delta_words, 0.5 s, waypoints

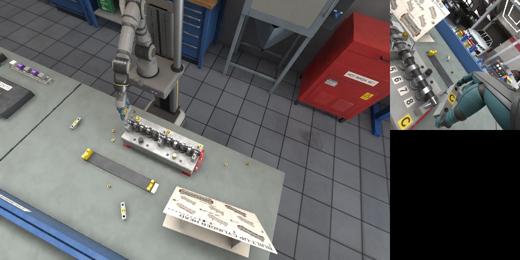R -260 775 507, 0 100 0, -18 0 -98, 50, tips 13 -4 105, 13 80 105, 6 37 53. Base. Camera 990, 9 87 48, 99 -10 0

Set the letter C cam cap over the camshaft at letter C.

R right 9 down 18 near 11 cw 13 close 15t500512501i501488501m500500500 B500500500
